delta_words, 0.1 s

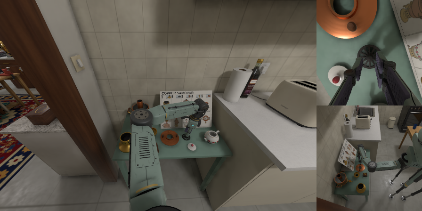R 214 595 516, -13 99 5, 35 0 94, 26. Base. Camera 648, 0 57 82, 100 0 0

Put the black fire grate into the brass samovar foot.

R left 3 down 19 away 2 tipaway 0 close 2 B500500500
